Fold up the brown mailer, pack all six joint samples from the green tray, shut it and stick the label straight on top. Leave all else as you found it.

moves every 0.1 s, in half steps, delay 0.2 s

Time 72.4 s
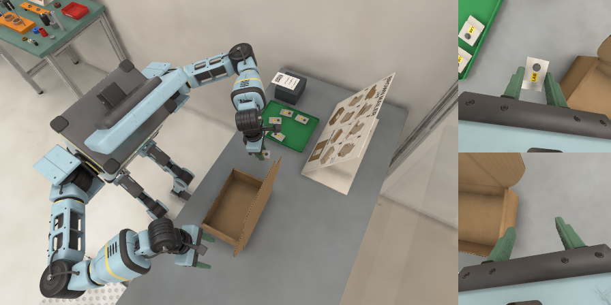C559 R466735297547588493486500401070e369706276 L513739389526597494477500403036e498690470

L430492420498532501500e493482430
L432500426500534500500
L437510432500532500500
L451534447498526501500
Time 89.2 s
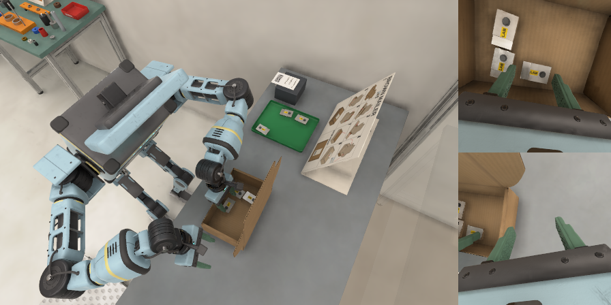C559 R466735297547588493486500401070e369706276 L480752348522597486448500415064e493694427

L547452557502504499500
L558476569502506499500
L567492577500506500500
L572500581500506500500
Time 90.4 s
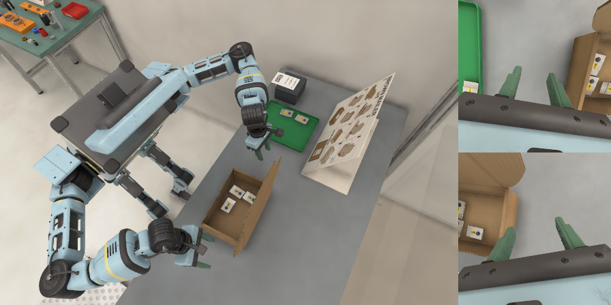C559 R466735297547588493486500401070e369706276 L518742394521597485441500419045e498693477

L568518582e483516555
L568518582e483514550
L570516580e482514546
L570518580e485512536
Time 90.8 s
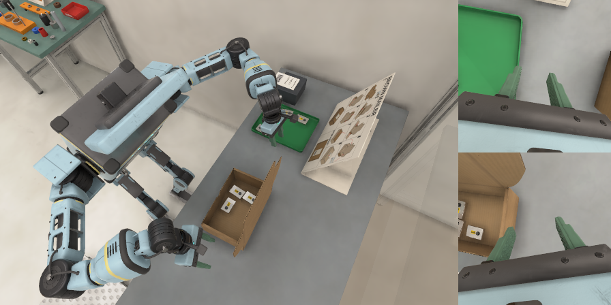C559 R466735297547588493486500401070e369706276 L533745412521597485441500419045e495699490

L568518582
L568516582
L569518583500498500500
L571516582
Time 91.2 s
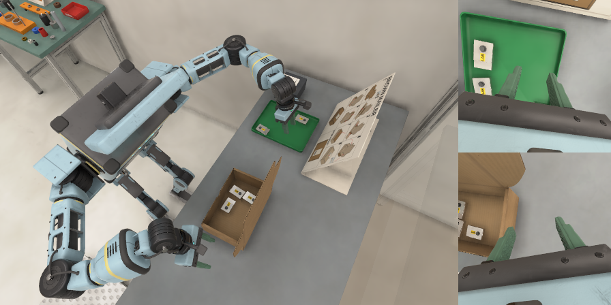C559 R466735297547588493486500401070e369706276 L548749430521597485441500419045e492701499

L564516577
L540510547500498497500
hold
hold
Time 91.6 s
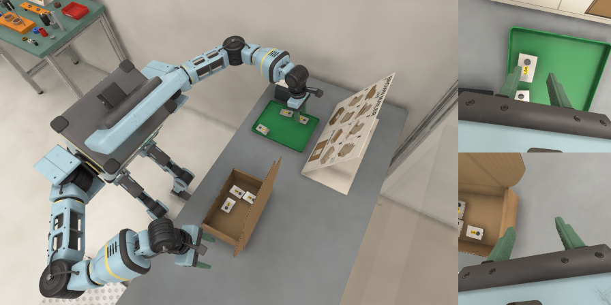C559 R466735297547588493486500401070e369706276 L562753447520597485442499419045e490705502

hold
L501530502e503502500
L501556502501500502500e502508499
L503546500
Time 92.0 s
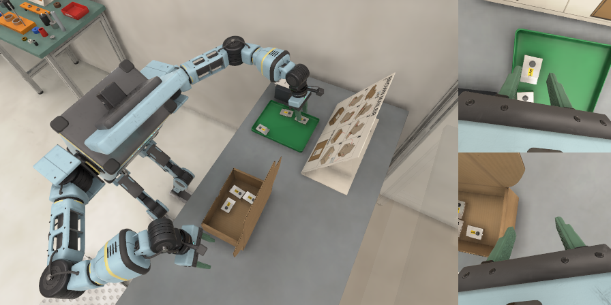C559 R466735297547588493486500401070e369706276 L563753447522596485442500418045e490705502

L502518499500500500460
L501502502499500498460
L501500504500500500460
L502500503500500500490
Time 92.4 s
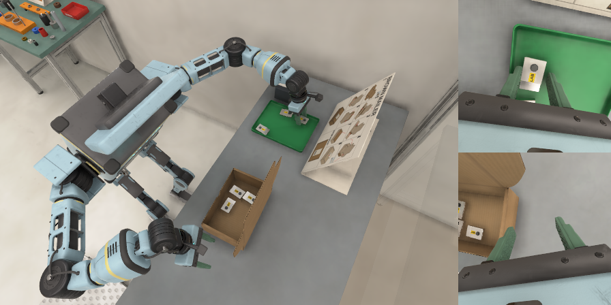C559 R466735297547588493486500401070e369706276 L563761447521597485442500418037e490706502

L502500499500500500490
L500500500500500500490
hold
hold
hold
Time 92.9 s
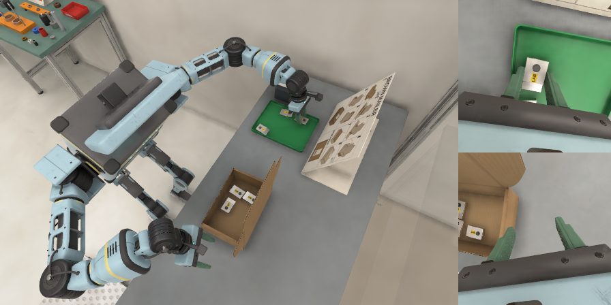C559 R466735297547588493486500401070e369706276 L563761448521597485442500418036e490706502

L495460494
L487426482
L468432457
L450462433
L440480420e508484481
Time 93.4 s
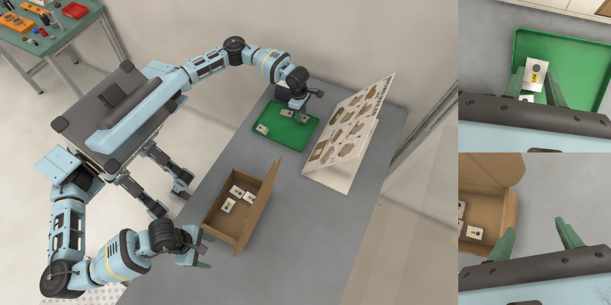C559 R466735297547588493486500401070e369706276 L562753446521597485442500418036e490704502

L437484415e511484477
L436484413e513484470
L436484413500502500500e515484464
L437484415e516482458
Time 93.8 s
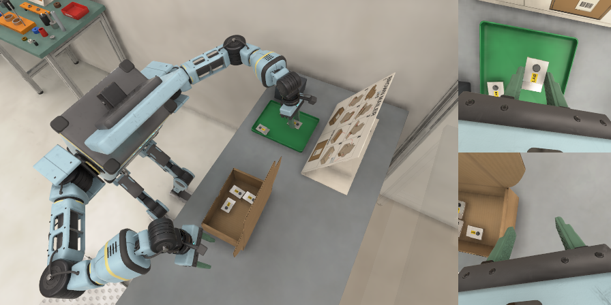C559 R466735297547588493486500401070e369705276 L550747430521597486443501418036e492701499

L434484414e517484452
L434484414e516482448
L437484415e516480441
L437484415e514476438
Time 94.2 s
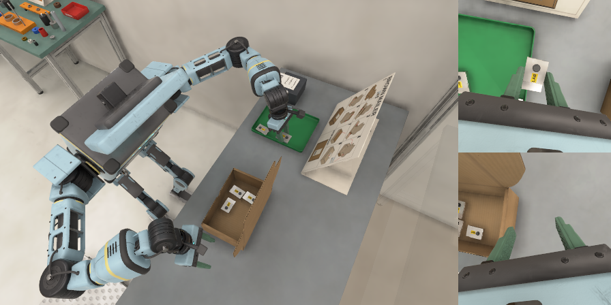C559 R466735297547588493486500401070e369706276 L536744411522597486442501419036e495698490

L436484413498502501500
L436484413
L437486415
L440486412500502500500e501476414
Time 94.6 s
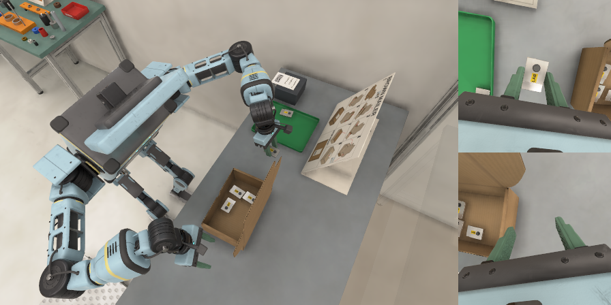C559 R466735297547588493486500401070e369705276 L522740393521597485442500419036e498693476

L443490410
L445494406
L448500407
L451504407e482492406
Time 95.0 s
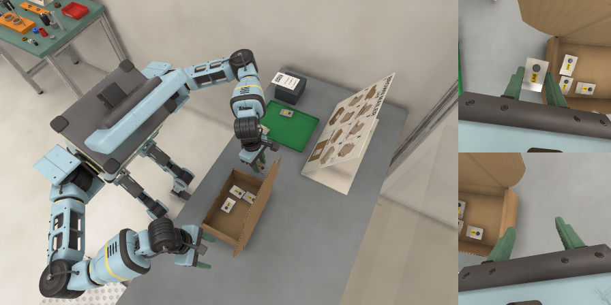C559 R466735297547588493486500401070e369705276 L511737376521597485441500419036e499689458

L454512412e479496411
L462534426e482512426
L470558443e488526444
L477584459e495540459
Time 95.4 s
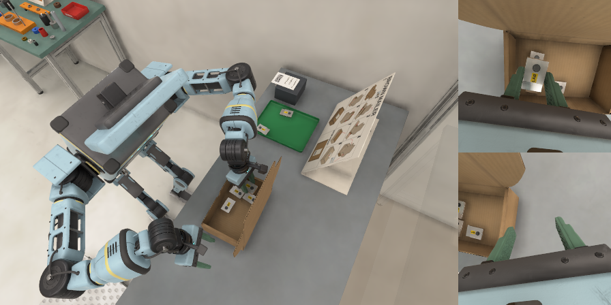C559 R466735297547588493486500401070e369705276 L499738354521597485441500419036e495688438

L483592470e497544465
L491578484
L496552495500502500510
L500526500500502500508
